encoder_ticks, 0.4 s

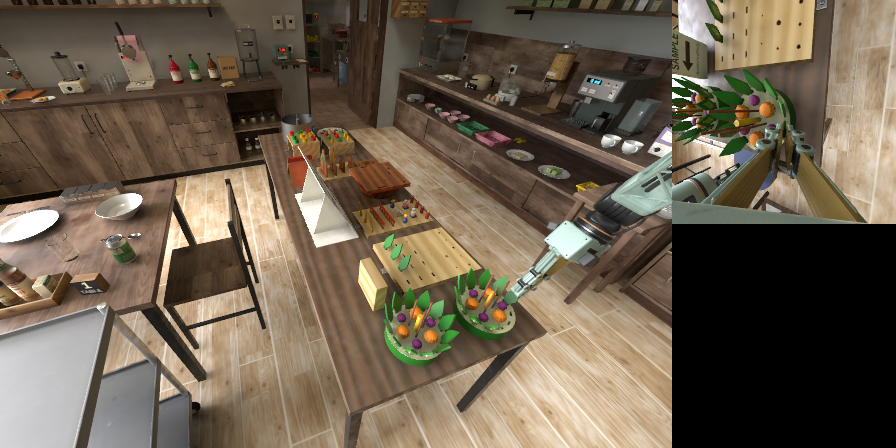R joints -1 55 84 19 62 -61, 817 106 79, -34 29 -90, 69 -58 -44, 4. Torso joints 153. Base. Camera 48 260 788, 62 45 -64, 59 -80 0
2041,2678,3004,2265,2758,1350,4,153,0,0,2048

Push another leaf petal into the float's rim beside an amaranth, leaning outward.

2041,2678,3005,2266,2756,1350,15,153,0,0,2048
